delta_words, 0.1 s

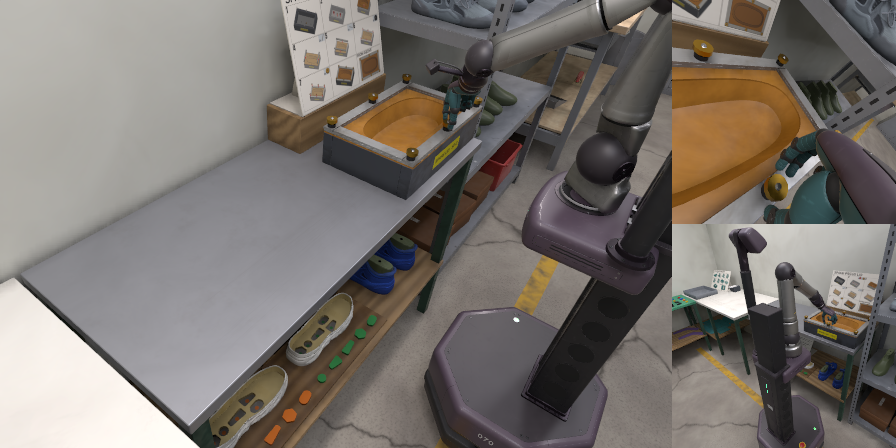R 341 551 1114, 0 100 0, 9 0 100, 40, tips 15 19 124, 24 74 125, 6 74 125, -10 41 66, -21 39 60. Base. Camera 1509, 4 64 77, 100 -7 0

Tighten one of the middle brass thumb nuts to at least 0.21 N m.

R down 1 away 1 tipaway 0 close 1t500500500i500500500m499500500r500500500l500500500 B500500500
